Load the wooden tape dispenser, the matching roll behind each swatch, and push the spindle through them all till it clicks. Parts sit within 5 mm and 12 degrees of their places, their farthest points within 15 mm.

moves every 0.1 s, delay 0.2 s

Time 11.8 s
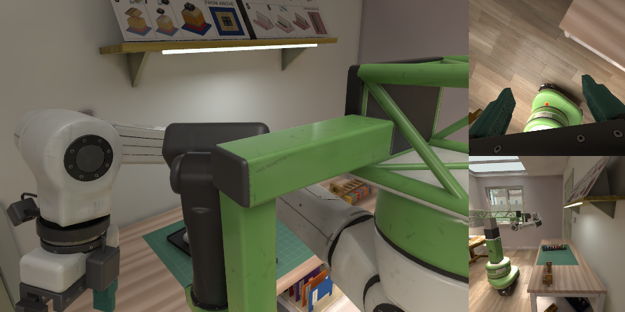C519 R450576316483598489519514597094e502546388

hold
R500497500
R500492500e500492500
R500484500e500484500
R500477500e500478500
R500472500e500475499
R501474500e500476499
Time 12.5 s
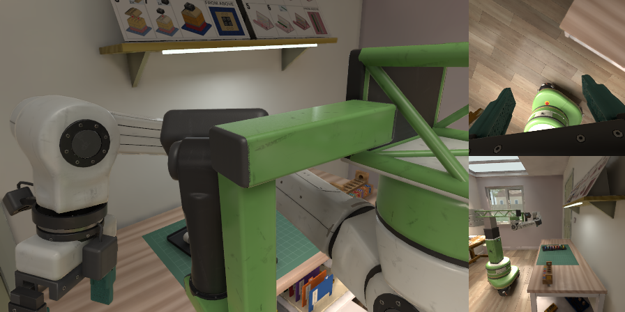C519 R450571316483598489519514597094e502543388

R501478499e500478500
R500479500e500479500
R500480500e500479500
R500479500e500479500
R500479500e500479500
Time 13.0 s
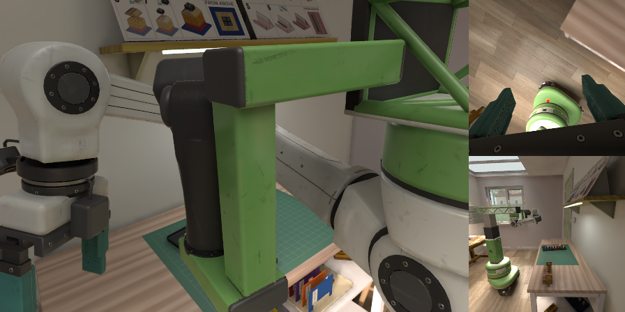C519 R450559316483598489519514597094e502530387

R500480500e500480500
R500485500e500483501
hold
hold
hold
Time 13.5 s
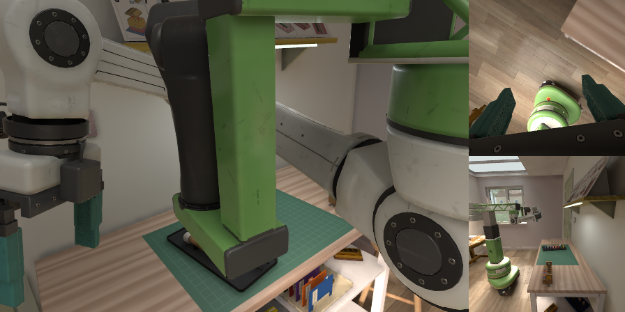C519 R450549316483598489519514597094e502520388

hold
hold
hold
B502501496
B508502484
B516504469
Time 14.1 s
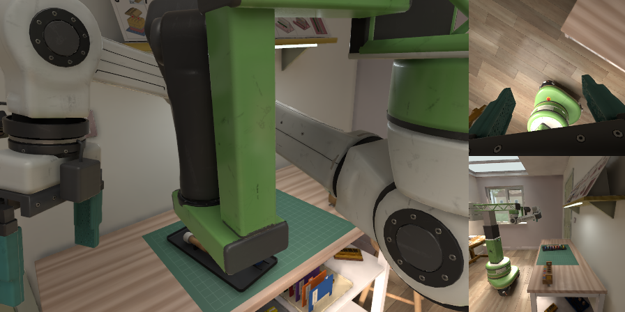C519 R450550316483598489519514597094e502520388

R500500501 B524506455
B529508444
B532509438
B533508437
B531508441
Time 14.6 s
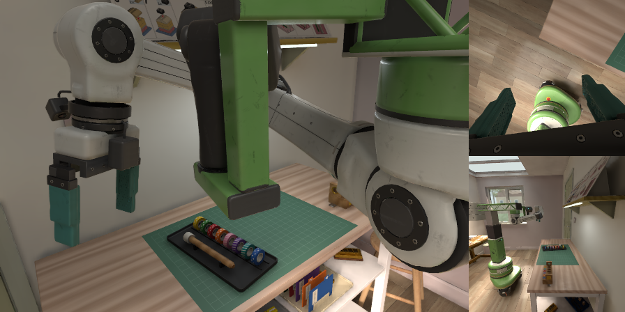C519 R454550342482598492532514594094e515519406

B526507450
B519505463
B511503478
hold
hold
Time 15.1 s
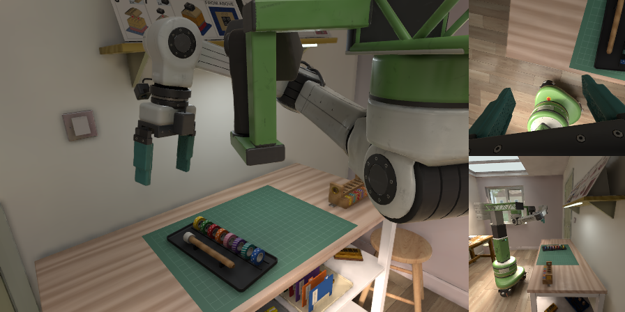C519 R467550379481598495550514586094e539520430

hold
hold
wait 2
R500495500e500496500
R500488500e500488500
R500479500e500480500
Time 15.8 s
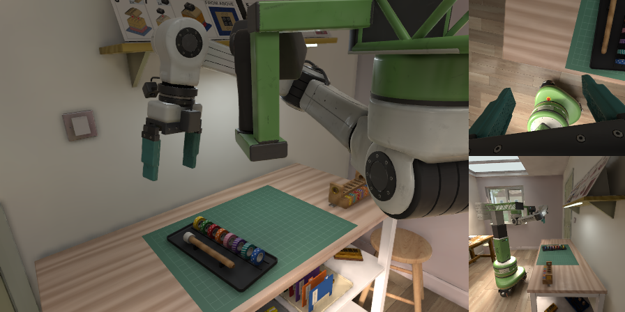C519 R468549381481598496551514585094e541520431

R500474500e500476500
R501472500e500474499
R501475499e500475500
R500478499e500477500
R500483500e500481501
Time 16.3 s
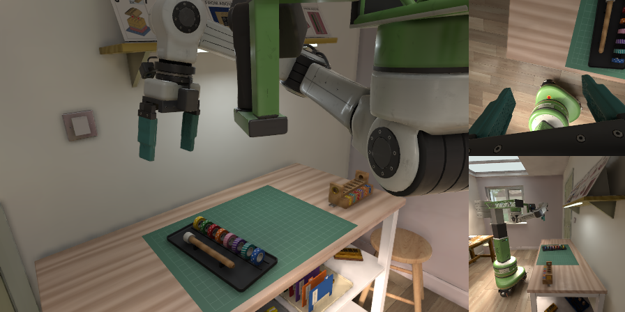C519 R468539381481598496551514585094e541509431

R500490500
hold
hold
hold
hold
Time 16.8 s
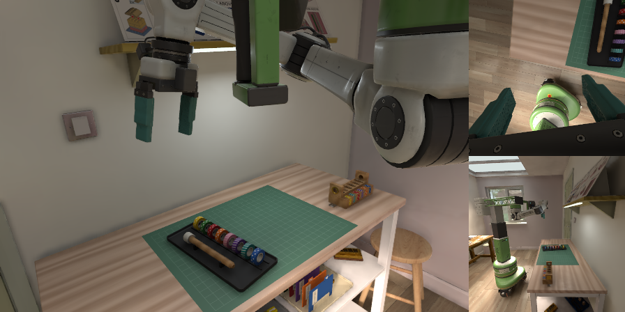C519 R468532381481598495551514585094e541502431

hold
B502498500
B508492500
B516482500
B523474500
B527470500
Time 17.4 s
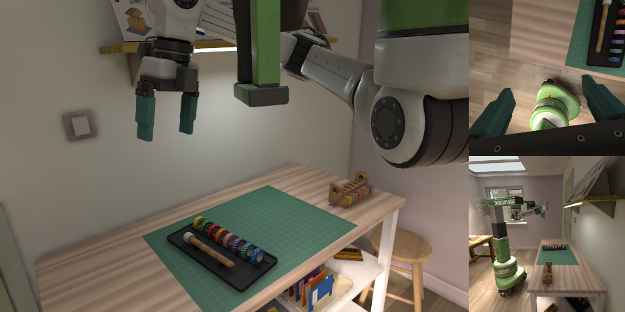C519 R469532383481598496551514585094e542502433

B526472500
B521477500
B512486500
hold
hold
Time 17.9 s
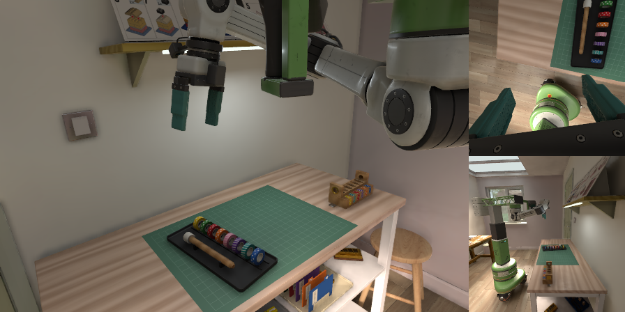C519 R480532399481598495551514585094e554502448

hold
hold
hold
hold
E507507
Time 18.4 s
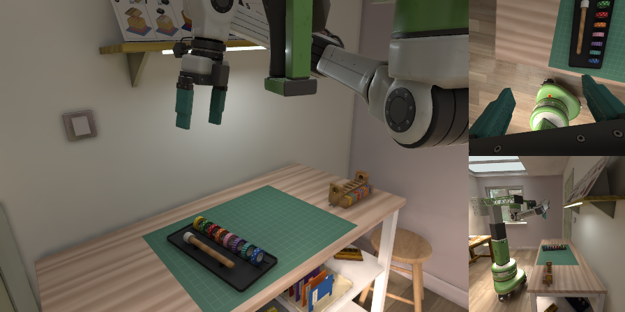C519 R481532400481598495551514585094e554502449

E529528
E560558
E585583
E594591
E581578
E551549
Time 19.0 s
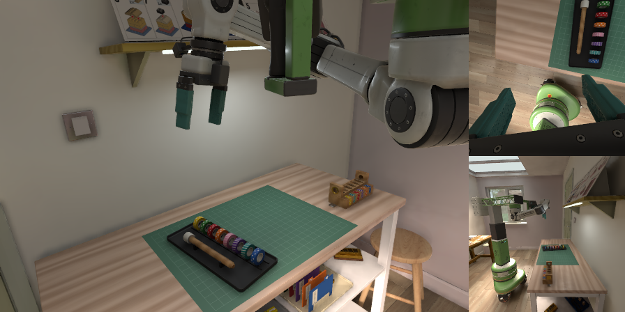C519 R481532400481598496551514585094e554502449

hold
hold
hold
hold
hold
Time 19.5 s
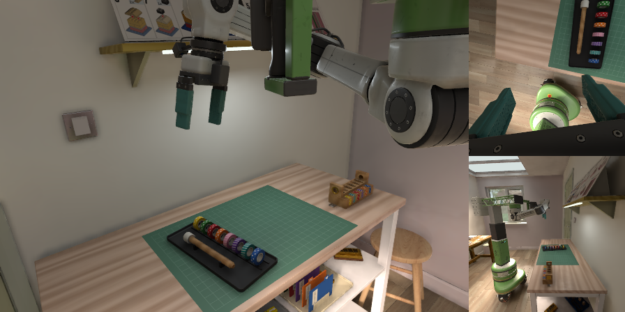C519 R481532400481598496551514585094e554502449

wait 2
R500500499499499500500
R499501497498498501500
R498502494497496501500e502501501
R498504490495494502500e503502501
R497504487493492503500e503504501
R496505484491490504500e504507502
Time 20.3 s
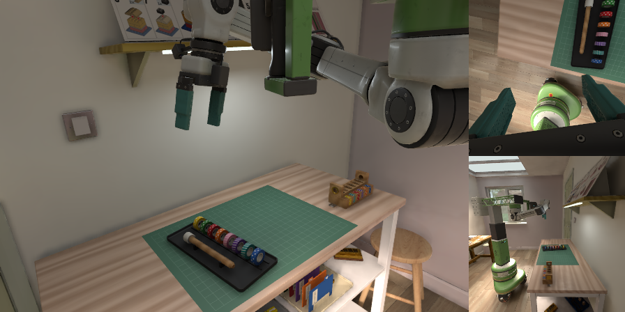C519 R480532399480598492548517586094e555503449

R495504481490488505500e506507503
R494504479488487507500e506511503
R493502477486487509500e509512504
R492499475484487510500e509513504
R491496475484488512500e508513503
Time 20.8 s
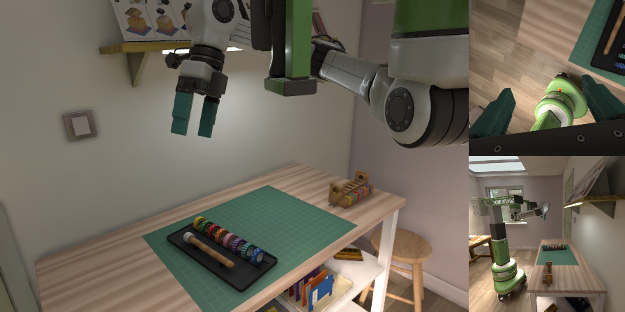C519 R478535390475593473529534589094e557506450

R488494476483489515500e511515504
R487490478482490517500e511515503
R485487481482492519500e512516503
R482484485482495521500e513517503
R479481492482499522500e513520503
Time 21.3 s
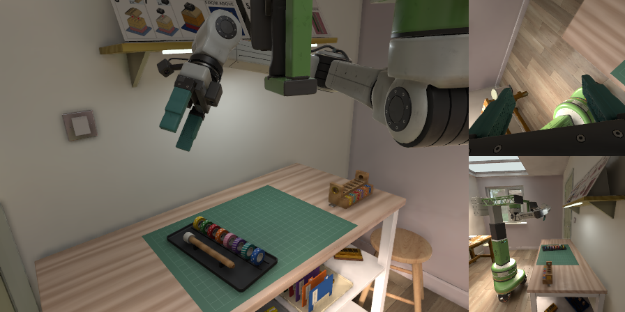C519 R472532378463573442499561579094e562513452

R477480500483503523500e513521503
R475480508485507523500e513519502
R473483517487512523500e515520501
R471486527490516521500e514522500
R472491536492520519500e514523499
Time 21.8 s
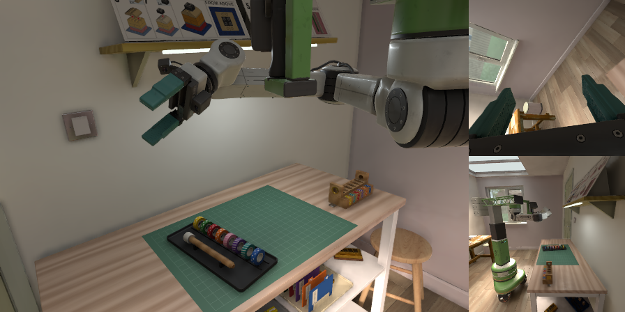C519 R461523375441534427470575559094e568522453

R473499544495523517500e516520499
R476508551498526513500e515521498
R479517557501528508500e515521497
R484525560503528504500e515519497
R489539565505530499500e515519496
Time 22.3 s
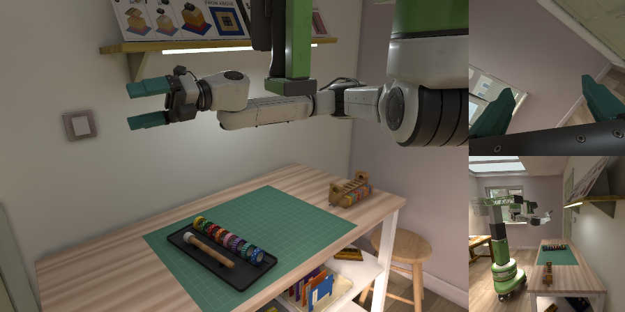C519 R447521396412504452468570564094e576533452

R496546564507529495500e515518496
R503551558509527491500e512518495
R510557553510525486500e512517495
R517560548509522483500e511514495
R523561541509519481500e511513495
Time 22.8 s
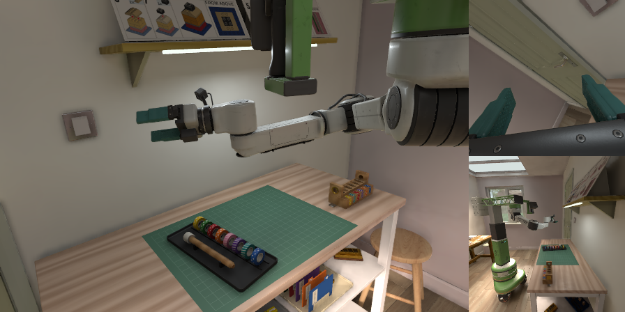C519 R444540427400509500506563578094e583543450

R527561535509517479500e509513495
R530558528509514478500e509512495
R532555522508511477500e507512495
R533551517507508478500e507510495
R532546512505506479500e507508496
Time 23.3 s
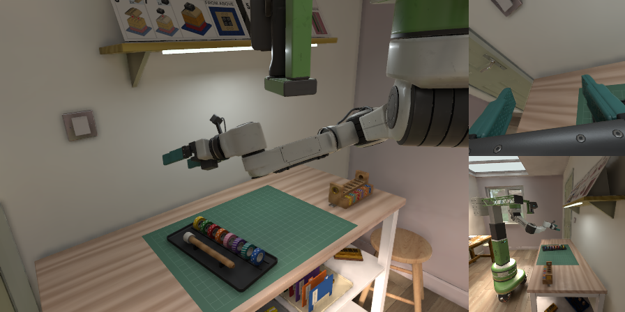C519 R457572448415539535550540577094e589551447

R531540508504505481500e505508496
R528534505503504482500e504507497
R525527503503502485500e503505497
R521522501502501487500e503505497
R516517501501501490500e502504498
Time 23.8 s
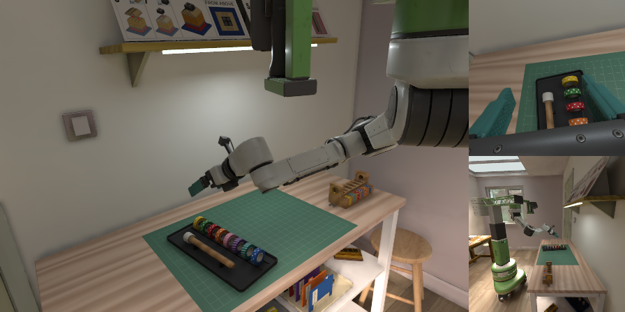C519 R473595453438563547568512573094e592556444

R510511500501501493500e500503499
R506505500
hold
R500500500
hold
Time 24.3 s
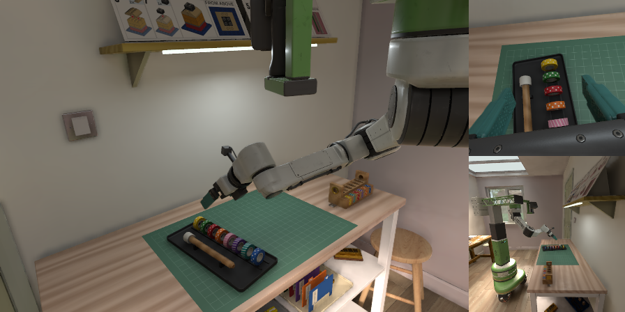C519 R481603453449571549569500572094e593558443

hold
R494504506497500497468
R487510512494500493500
R481515518491500490500
R479517519489500488500
R479516519488500487500
